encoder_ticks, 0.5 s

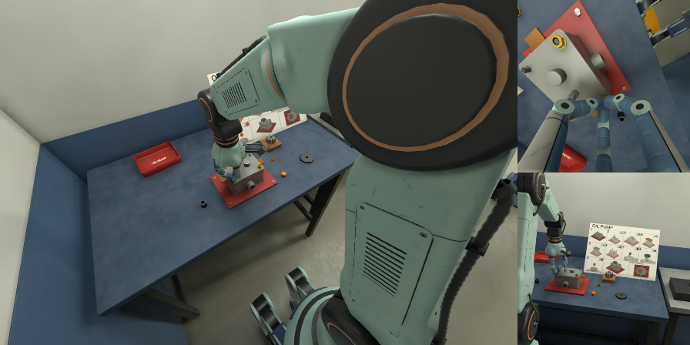R joints -5 3 109 -2 55 -111, 407 29 97, 4 -2 -100, -45 89 -3, 0, tips 0 -8 143, 7 4 144, -8 4 144. Torso joints 157. Camera 46 168 554, 55 -36 -76, -55 -84 0
1993,2081,3291,2020,2670,786,0,0,-8,143,7,4,144,-8,4,144,157

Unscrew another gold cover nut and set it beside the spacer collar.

1991,2087,3292,2012,2667,238,17,0,9,132,-18,-11,123,16,-9,124,157
